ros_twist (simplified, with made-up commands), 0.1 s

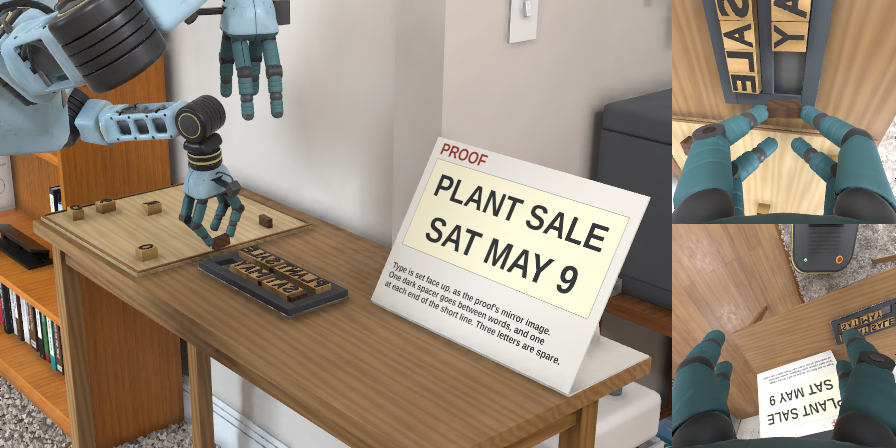R 344 -280 425, 0 0 -100, 0 100 0, 112, tips 19 -66 131, 19 66 131, -19 66 131, -19 -66 131. L 375 193 70, 9 12 -99, -91 -39 -13, 29, tips 18 23 131, 19 -22 131, -19 -14 129, -19 16 129. Base. Camera 47 -1586 736, 28 90 -34, 95 -30 0

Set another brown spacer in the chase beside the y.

right_twist: {linear: {x: 0.000, y: -0.005, z: -0.001}, angular: {x: 0.00, y: 0.00, z: 0.00}}
right_gripper: {position: 0.112}
right_thumb: {thumb_x: 0.000, thumb_y: 0.000, thumb_z: 0.000}
right_index: {index_x: 0.000, index_y: 0.000, index_z: 0.000}
right_middle: {middle_x: 0.000, middle_y: 0.000, middle_z: 0.000}
right_ring: {ring_x: 0.000, ring_y: 0.000, ring_z: 0.000}
left_twist: {linear: {x: 0.027, y: -0.038, z: -0.018}, angular: {x: 0.02, y: -0.01, z: -0.11}}
left_gripper: {position: 0.014}
left_thumb: {thumb_x: 0.000, thumb_y: 0.009, thumb_z: -0.005}
left_index: {index_x: 0.000, index_y: -0.024, index_z: 0.000}
left_middle: {middle_x: 0.000, middle_y: -0.023, middle_z: 0.003}
left_ring: {ring_x: 0.000, ring_y: 0.025, ring_z: 0.003}
cmd_vel: {linear: {x: 0.000, y: 0.000}, angular: {z: 0.00}}
